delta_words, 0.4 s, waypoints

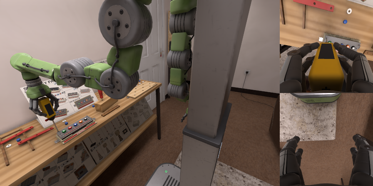R 371 720 854, 1 100 0, -77 0 63, 126, tips 18 -74 147, 18 74 147, -18 74 147, -18 -74 147. L -520 326 563, 1 100 -1, 46 0 89, 33, tips 19 24 146, 18 -24 146, -18 -25 146, -18 26 146. Base. Camera 1330, -4 43 90, 100 9 0

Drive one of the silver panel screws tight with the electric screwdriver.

R right 0i500500500m500500500r500500500 L right 1 down 7 tipaway 0 close 15t500475490i501536483m501537482r501462483 B500500500
